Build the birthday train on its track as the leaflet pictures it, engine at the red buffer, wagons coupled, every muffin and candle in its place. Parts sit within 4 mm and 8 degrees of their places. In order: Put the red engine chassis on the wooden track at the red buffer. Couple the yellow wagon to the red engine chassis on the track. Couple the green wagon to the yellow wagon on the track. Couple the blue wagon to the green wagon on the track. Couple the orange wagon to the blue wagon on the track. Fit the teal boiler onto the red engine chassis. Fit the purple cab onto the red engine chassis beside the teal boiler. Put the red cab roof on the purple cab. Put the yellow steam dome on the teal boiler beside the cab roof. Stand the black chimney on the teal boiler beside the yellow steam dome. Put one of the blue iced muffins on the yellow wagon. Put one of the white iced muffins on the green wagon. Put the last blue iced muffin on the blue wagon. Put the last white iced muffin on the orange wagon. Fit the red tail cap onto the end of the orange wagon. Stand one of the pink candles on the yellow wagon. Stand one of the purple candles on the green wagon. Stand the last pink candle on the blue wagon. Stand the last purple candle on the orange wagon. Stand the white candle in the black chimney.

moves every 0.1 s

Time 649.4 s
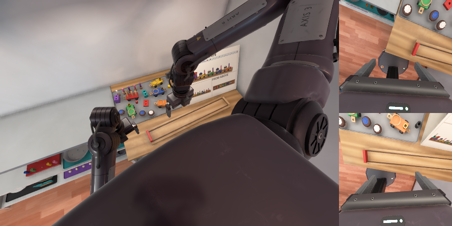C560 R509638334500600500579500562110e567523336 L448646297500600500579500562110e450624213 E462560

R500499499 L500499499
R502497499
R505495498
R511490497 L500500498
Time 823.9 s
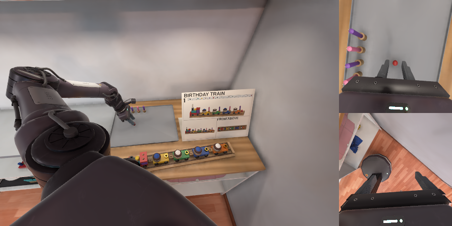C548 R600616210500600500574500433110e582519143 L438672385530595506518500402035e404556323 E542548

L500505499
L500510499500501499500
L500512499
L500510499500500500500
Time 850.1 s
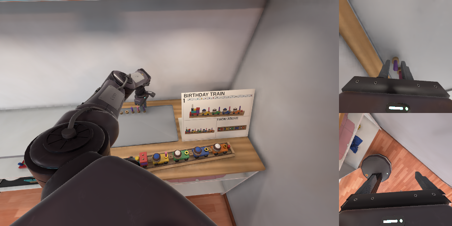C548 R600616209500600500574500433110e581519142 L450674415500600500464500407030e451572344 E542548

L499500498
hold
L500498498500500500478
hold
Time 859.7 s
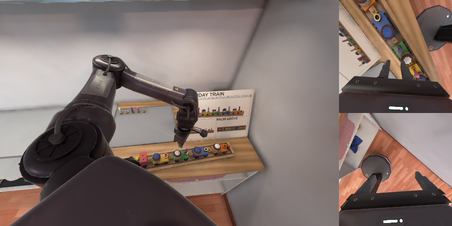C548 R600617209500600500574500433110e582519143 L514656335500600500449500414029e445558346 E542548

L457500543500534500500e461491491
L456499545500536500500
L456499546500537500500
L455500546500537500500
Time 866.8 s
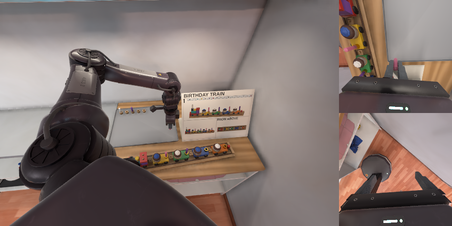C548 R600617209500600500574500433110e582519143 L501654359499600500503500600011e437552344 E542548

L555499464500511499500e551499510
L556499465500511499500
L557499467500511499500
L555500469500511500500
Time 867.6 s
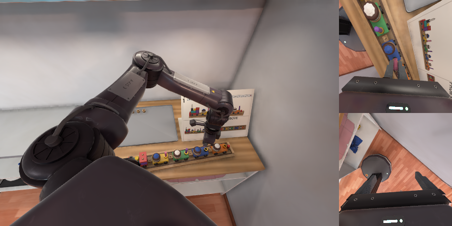C548 R599617209500600500574500433110e581519143 L546657335500600500532500595011e479556344 E542548

L507511496500501499500
L501506499
hold
hold
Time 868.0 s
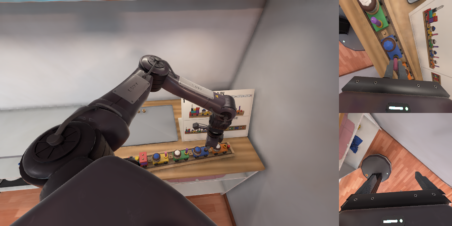C548 R599617209500600500574500433110e581519143 L548660333500600500533500594011e482558343 E542548

hold
hold
hold
L498499502
hold
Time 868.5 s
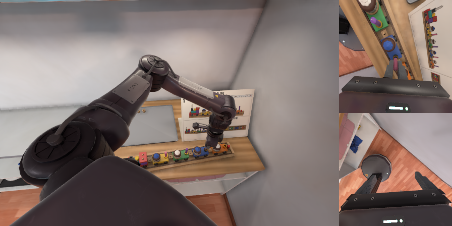C548 R600617209500600500574500433110e581519143 L548660334500600500533500594011e482558344 E542548

hold
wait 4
L498501500
L498503499
L498504499
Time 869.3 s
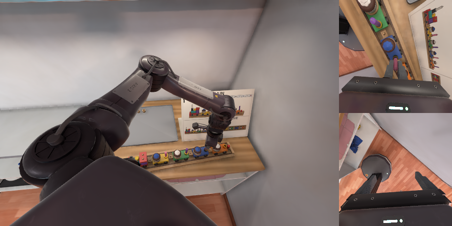C548 R600617209500600500574500433110e581519143 L548661334500600500533500594011e482558343 E542548

L498504500
L498504500
L499504500
L499504500
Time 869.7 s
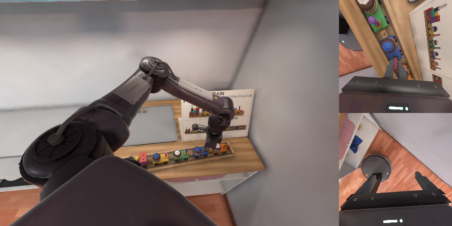C548 R600617209500600500574500433110e581519143 L548663334500600500533500594011e482559343 E542548

L498505499
L498505499
L499504500
L499503500
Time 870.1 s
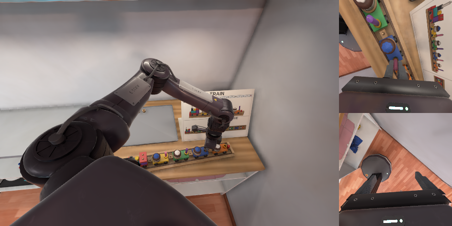C548 R600617209500600500574500433110e581519143 L548665334500600500533500594011e483560343 E542548

hold
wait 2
L498499500500500500513
hold
hold
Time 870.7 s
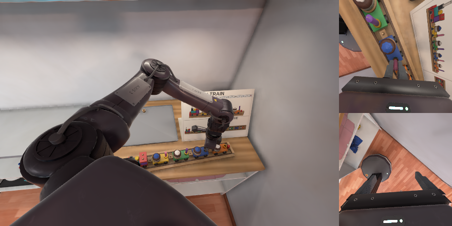C548 R600617209500600500574500433110e581519143 L548666334500600500533500594011e483560343 E542548

hold
L499500500
hold
hold
L499499500
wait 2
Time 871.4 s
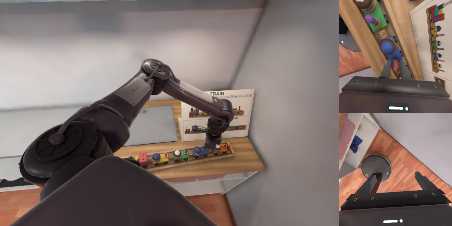C548 R600617209500600500574500433110e581519143 L548666334500600500533500594024e483561343 E542548

L499493500
L499486500
L499479500
L498477499
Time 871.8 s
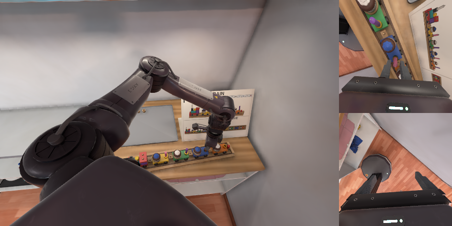C548 R599617209500600500574500433110e581519143 L548660334500600500533500594024e482558343 E542548

L497483500
L493493502500500500506
L485498506500498500500
L475499510500497500500e481494506
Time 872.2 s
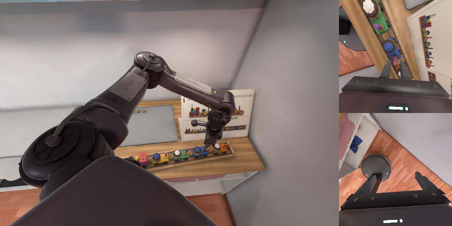C548 R599617209500600500574500433110e581519143 L545656335500600500532500595025e478555345 E542548

L462499516500496500500e468494508
L452499521500495500500
L445500525500494500500
L443500527500494500500
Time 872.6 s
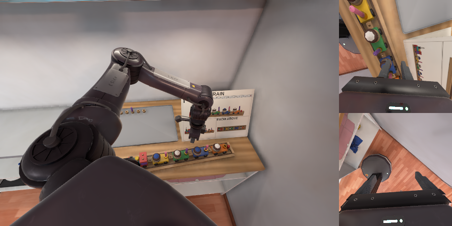C548 R599617209500600500574500433110e581519143 L525656344500600500525500597030e459554347 E542548

L442500529500494500500
L443500530500494500500
L445499530500493500500
L446500531500493501500
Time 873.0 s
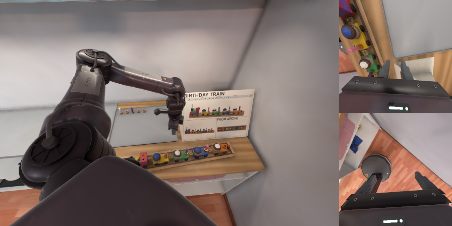C548 R600617209500600500574500433110e582519143 L501656357501600500515500599030e436553344 E542548

L446500533500494501500
L447500534500494500500
L447499535500493500500
L448499536500493500500
